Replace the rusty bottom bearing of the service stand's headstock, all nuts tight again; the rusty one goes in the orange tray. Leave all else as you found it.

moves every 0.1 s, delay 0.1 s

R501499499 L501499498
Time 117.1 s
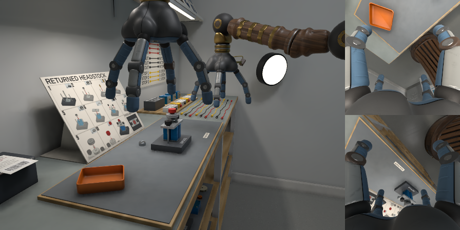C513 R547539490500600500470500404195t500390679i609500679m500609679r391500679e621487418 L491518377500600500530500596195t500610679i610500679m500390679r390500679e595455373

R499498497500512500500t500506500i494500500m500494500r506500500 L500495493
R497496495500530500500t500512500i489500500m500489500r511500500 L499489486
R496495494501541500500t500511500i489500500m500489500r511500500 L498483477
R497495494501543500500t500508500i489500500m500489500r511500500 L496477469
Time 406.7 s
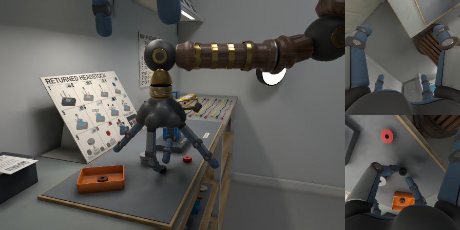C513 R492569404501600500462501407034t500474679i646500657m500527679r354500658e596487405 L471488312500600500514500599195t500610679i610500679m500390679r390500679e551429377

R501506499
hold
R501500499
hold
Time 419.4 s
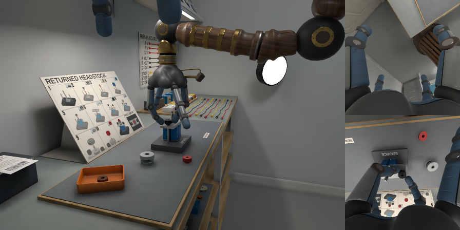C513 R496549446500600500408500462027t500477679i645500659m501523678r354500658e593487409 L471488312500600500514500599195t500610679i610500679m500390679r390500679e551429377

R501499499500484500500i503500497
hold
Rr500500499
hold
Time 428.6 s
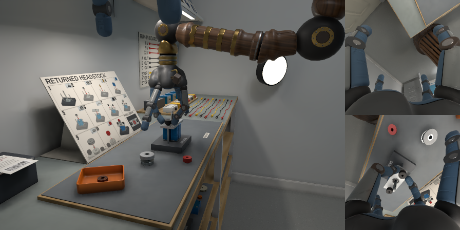C513 R496550446500600499414501550028t500477679i631500669m500524679r367500668e593487409 L471488312500600500514500599195t500610679i610500679m500390679r390500679e551429377

R501499498500453500500i509500493r490500492
R501499499501453500500i506500495r491500493
R501499500501453500500
R501499499500453500500
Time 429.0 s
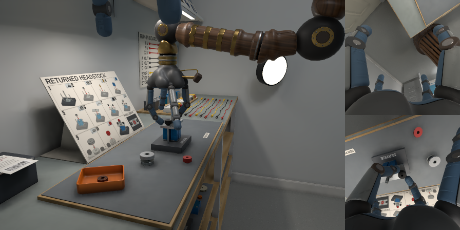C513 R496550446500600500404500471027t500477679i646500658m500524679r356500659e593487409 L471488312500600500514500599195t500610679i610500679m500390679r390500679e551429377

R501499499500456500500
R501499499500473500500
hold
hold
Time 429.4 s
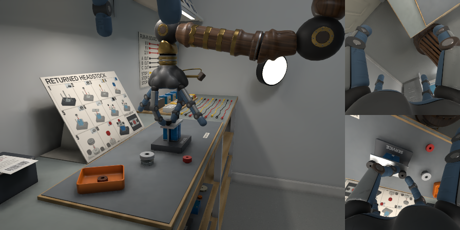C513 R496550446501600500432500427027t500477679i645500659m500524679r354500658e593487409 L471488312500600500514500599195t500610679i610500679m500390679r390500679e551429377

hold
Rt500505500m500496500
hold
R501499499500501500500t500505500m500496500
R501499498500502500500t500500499m500495500
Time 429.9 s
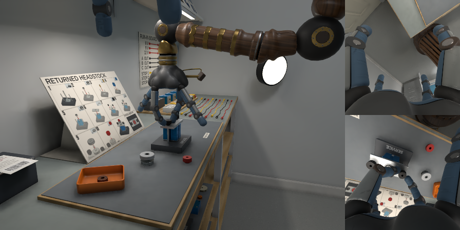C513 R496550446501600500431500427023t500479679i645500659m500522679r354500658e593487409 L471488312500600500514500599195t500610679i610500679m500390679r390500679e551429377

R501499498500505500500t500504498i501500499m500496498r501500501
R501499499500510500500t500508496i498500502m500491495r505500505
R501499499500525500500t500511495i494500505m500488493r508500506
R500499499501540500500i491500507m499487492r508500506
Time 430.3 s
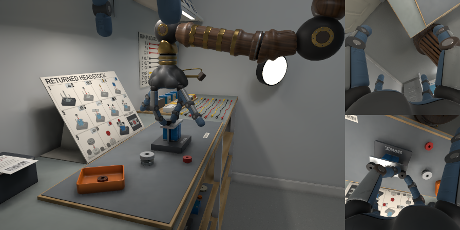C513 R496550446501600500425500434020t500481679i644500660m501520679r355500659e593487409 L471488312500600500514500599195t500610679i610500679m500390679r390500679e551429377

R500499499501546500500t500510494i491500507m498486492r508500506
R501498499500547501500i494500504r508500505
R501498499500547501500i497500502m498487493r508500505
R501498499500547500500t500510495r508500505
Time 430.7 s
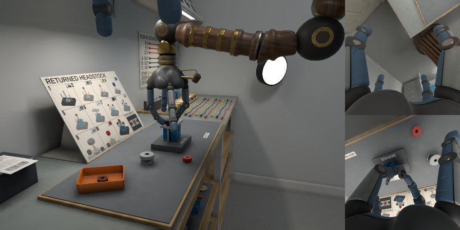C513 R496550446500600500400500494018t500481679i630500670m501519678r366500667e593487409 L471488312500600500514500599195t500610679i610500679m500390679r390500679e551429377

R501498499500547500500r508500505
R501498499500547500500r508500505
R501498499500547500500r509500504
R501498499500547501500r508500504
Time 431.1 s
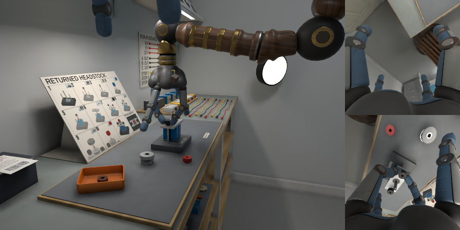C513 R496550446500600500416501555019t500481679i627500672m501519678r375500672e593487409 L471488312500600500514500599195t500610679i610500679m500390679r390500679e551429377

R501498499500547501500
R501498499500543500500
R501498499500526500500
R502498499500509500500
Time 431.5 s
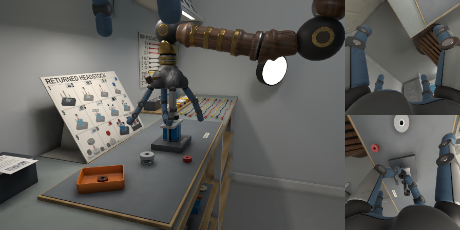C513 R495550446500600500481500598019t500481679i627500672m501520678r384500677e593487409 L471488312500600500514500599195t500610679i610500679m500390679r390500679e551429377

Ri502500499m497486492
Rt500506497m496490495r501500500
Rt500505497m497492496
Rt500502499i499500500m499497499r499500500
